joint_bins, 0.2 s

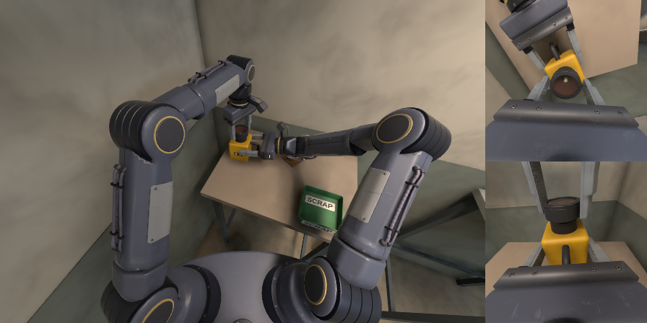R joints 13 44 10 99 74 52 39, 546 -31 886, 28 94 -21, 96 -29 0, 78. L joints -33 50 -8 55 -12 85 73, 552 -11 951, 0 0 -100, -69 73 0, 67. Torso joints 400. Base. Camera 49 -3 1408, 62 -2 -79, -3 -100 0

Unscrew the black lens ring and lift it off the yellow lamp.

128 128 128 128 128 128 128 153 135 127 144 128 117 129 50 155 128 128 128 128
